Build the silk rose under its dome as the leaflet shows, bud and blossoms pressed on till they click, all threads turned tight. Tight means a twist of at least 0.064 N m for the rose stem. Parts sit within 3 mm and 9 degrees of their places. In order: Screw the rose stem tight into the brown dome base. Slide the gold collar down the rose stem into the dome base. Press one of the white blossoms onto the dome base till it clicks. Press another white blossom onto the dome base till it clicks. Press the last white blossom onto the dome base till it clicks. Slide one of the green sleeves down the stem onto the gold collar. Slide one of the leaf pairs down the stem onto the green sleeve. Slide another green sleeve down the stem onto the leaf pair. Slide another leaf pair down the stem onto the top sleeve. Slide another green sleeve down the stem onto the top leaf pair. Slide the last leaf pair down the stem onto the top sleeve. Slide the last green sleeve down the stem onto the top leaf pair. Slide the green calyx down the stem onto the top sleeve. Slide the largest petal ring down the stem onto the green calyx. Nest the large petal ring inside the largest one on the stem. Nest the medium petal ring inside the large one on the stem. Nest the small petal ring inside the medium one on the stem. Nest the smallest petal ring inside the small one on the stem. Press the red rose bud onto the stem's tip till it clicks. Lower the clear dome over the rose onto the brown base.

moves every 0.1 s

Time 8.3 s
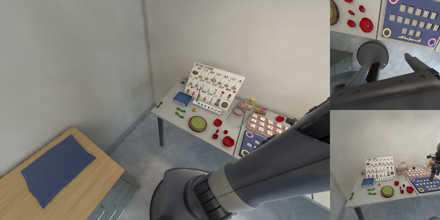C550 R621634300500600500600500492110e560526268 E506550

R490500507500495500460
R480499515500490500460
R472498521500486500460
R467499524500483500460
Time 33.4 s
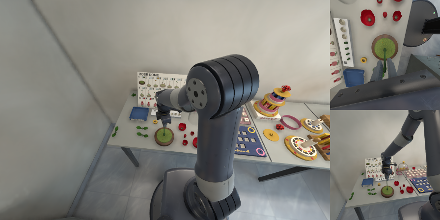C550 R497651347500600500538500408016e524532293 E506550

R501499499500449500500
R501499500500448500500
R501500500501448500500
R501500499501448500500
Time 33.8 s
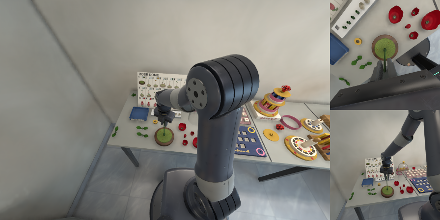C550 R497651347500600500593500462016e524532293 E506550

R501499499500449500500
R500499500500449500500
R500500500500448500500
R501500499500448500500
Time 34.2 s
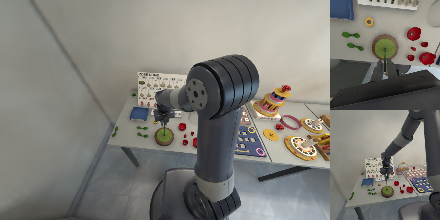C550 R496651347500600500596500529016e524532293 E506550

R501499499500449500500
R501499499500448500500
R501499499500448500500
R501499500500447500500
